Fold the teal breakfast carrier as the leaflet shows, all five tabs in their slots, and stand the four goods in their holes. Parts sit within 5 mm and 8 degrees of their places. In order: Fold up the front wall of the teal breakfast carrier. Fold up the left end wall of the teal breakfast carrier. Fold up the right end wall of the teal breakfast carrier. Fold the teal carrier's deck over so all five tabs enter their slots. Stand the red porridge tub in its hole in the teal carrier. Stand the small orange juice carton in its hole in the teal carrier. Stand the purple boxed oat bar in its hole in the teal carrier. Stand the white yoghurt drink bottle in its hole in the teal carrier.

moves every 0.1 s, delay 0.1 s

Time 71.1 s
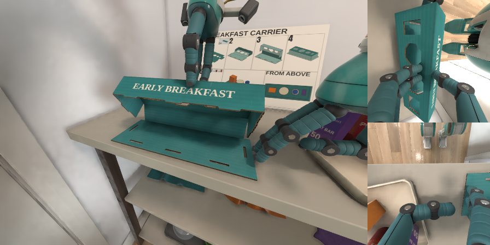C528 R555532283499600500406500534036t500528608i512582643m488582643e620460247 L507506307485590459469456415019t500515645i512479646m488479647e449427312 E520528

R499502504
hold
hold
hold
R500505500501500501500
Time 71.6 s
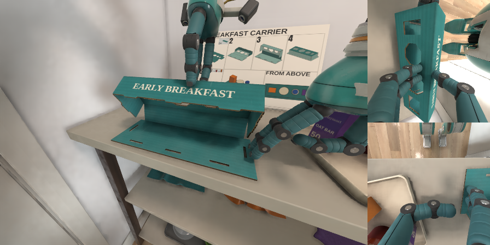C528 R554533285500600500406500534037t500528605i512582643m488582643e619460249 L507506307485590459469456415019t500515645i512479646m488479647e449428312 E520528

R500513501501500504500
R500516501501500504500
R500514501501500502500
R500512500
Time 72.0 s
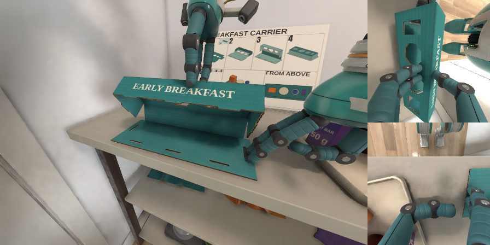C528 R554537285495600502406495533037t500528605i512582643m488582643e620463247 L507506307485590459469457415019t500515645i512479646m488479647e449428312 E520528

Ri500498501m500498501
R499507500i500496501m500496502
Ri500494502m500494503
Ri500492503m500493504
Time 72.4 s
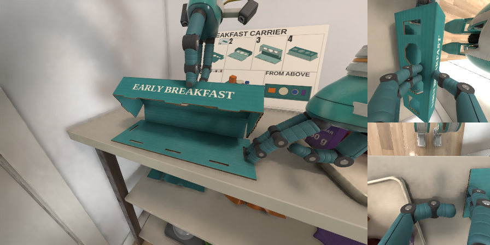C528 R554538285492600503406491533038t500528605i512583642m488583643e621464245 L507506307485590459470456415019t500515645i512479646m488479647e449428312 E520528

Ri500492504m500493504
hold
R501507499 L499505498502500499500
L496509492507500498500
L495512489512500496500
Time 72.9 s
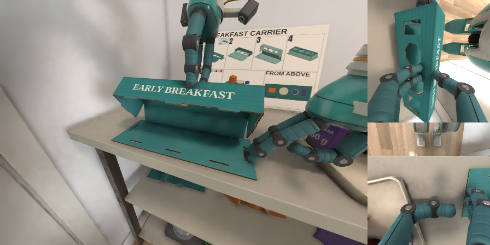C528 R554538285491600504406491533036t500528605i512581643m488581644e622464245 L507506307486591460469458415019t500515645i512479646m488479647e449427312 E520528

L494513488514500495500t500501500i500501501m500501500
L494514489515500494500i500501501m500501500
R500508500 L495514491516500494500t500499500i500502502m500502500e494483491
L495514492516500494500t500496499i500500502m500501500
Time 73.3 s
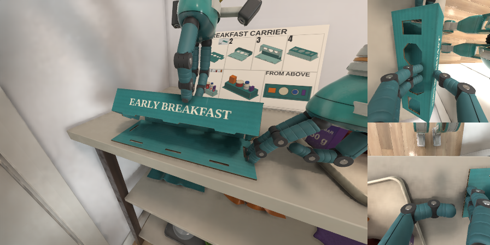C528 R554538285491600504406491533036t500528605i512581643m488582644e622464245 L506511302493598480467479408020t500518646i512481646m488481646e443421310 E520528

L495514492516500495500t500493498i500498502
L496514493515499495500t500490497i500497502m500499500
L497513494513500495500
L497512495512500496500
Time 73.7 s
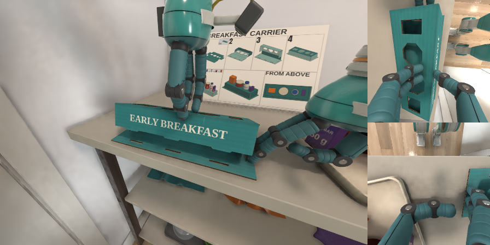C528 R554538286491600504406490533036t500528605i512581643m488581644e622464245 L504516298501600504467504406018t500515646i512480648m488481646e444415306 E520528

L497512496511500496500e515494495
L498509498508500497500t500508502i500502497e513495496
Lt500513503i500501497
Lt500516503i500500497
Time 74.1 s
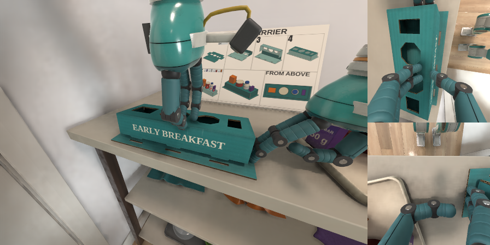C528 R554538286491600504406490533036t500528605i512581643m488581644e622464245 L503521296507598519467521408015t500512644i512479648m488480647e449412304 E520528

Lt500505501i500502497
Lt500496499i500502499
L500502500t500492499i500501501m500500501
L499502498t500494499i500500502m500501501
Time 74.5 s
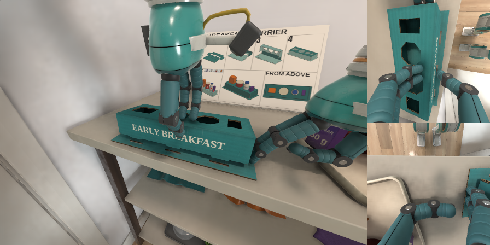C528 R554538286491600504406490533036t500528605i512581643m488581644e621464245 L503521296507598520467521408025t500522647i512481645m488480646e449412304 E520528

L499502496
L499502497m500502500
L499502498t500499500m500504499
Lm500505498
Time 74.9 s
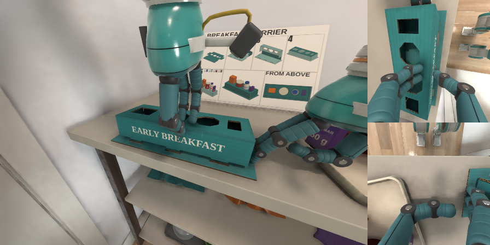C528 R554538286491600504406490533036t500528605i512581643m488581644e622464245 L503521295507598520467521408020t500517646i512480646m488479648e450412304 E520528

Lm500506497
Lm500505497
Lm500501499
Lm500497501
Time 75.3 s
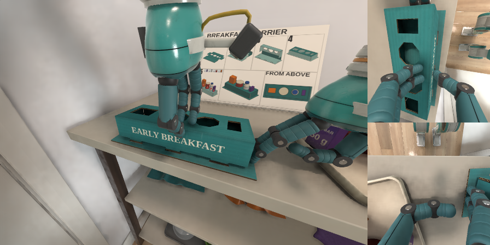C528 R554538286491600504406490533036t500528605i512581643m488581644e622464245 L503521295507598520467521408016t500516646i512480646m488485645e450412304 E520528

L500501500m500496502
L499501499
L499501499i500501501m500498501
Li500502501
L500501500i500504500
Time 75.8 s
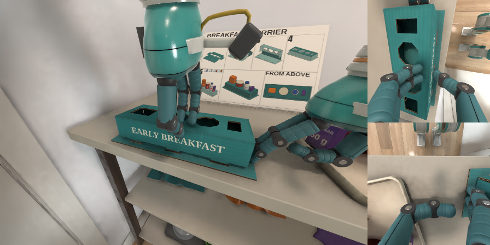C528 R554538286491600504406490533036t500528605i512581643m488581644e622464245 L503522294507598520467521408019t500516646i512479647m488481646e450412304 E520528

Li500504499
Li500504498
Li500503497
L500500500
Li500499499
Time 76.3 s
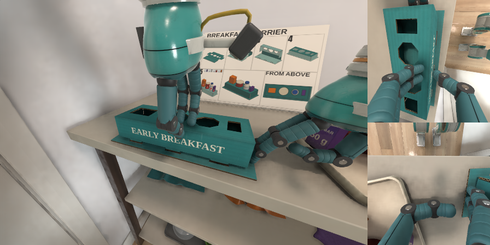C528 R554538286491600504406490533036t500528605i512581643m488581644e622464245 L503522294507598520467521408017t500516646i512483646m488481647e450412304 E520528

L499499499i500497501
L499499499i500497502
R502506499 Lm500502500
R503502498
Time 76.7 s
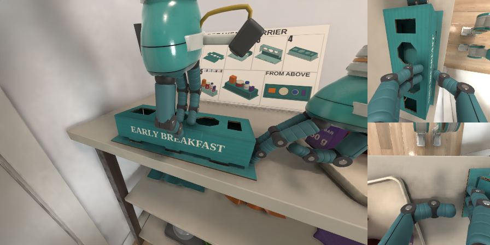C528 R554538286491600504406490533036t500528605i512581643m488581644e622464245 L502521293507598520467521408019t500516646i512481646m488479647e450411303 E520528

R505498498 Li500499501m500503499
R507494497i500500501m500499500
R508493497i500502500m500500499 L500500500i500498501
R507493498 Lm500499500
